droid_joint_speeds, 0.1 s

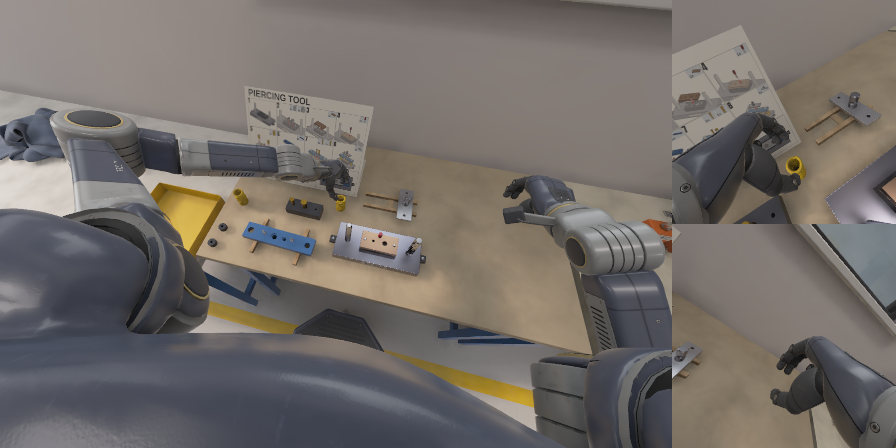R joints 92 52 -87 125 31 -62 30, 472 -308 254, 34 -2 -94, 94 -5 34, 30, tips 15 24 125, 24 69 125, 7 70 125, -10 40 66, -22 39 59. L joints 47 82 -118 96 48 -27 73, 517 109 117, -5 -34 -94, -99 17 0, 55, tips 15 -12 124, 23 -82 126, 6 -82 125, -10 -40 66, -22 -39 60. Torso joints 710. Base. Head 14 62. Camera 96 16 692, 45 12 -88, 24 -97 0

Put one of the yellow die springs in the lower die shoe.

[0.00, 0.00, 0.00, 0.00, 0.00, 0.00, 0.00, 0.68, 0.000, 0.000, 0.000, 0.000, 0.000, 0.000, 0.000, 0.000, 0.000, 0.000, 0.000, 0.000, 0.000, 0.000, 0.000, 0.00, -0.04, -0.02, -0.04, 0.00, 0.03, -0.02, 0.43, 0.000, 0.000, 0.000, 0.000, 0.000, 0.000, 0.000, 0.000, 0.000, 0.000, 0.000, 0.000, 0.000, 0.000, 0.000, 0.000, 0.000, 0.000, 0.00, 0.00, 0.00]
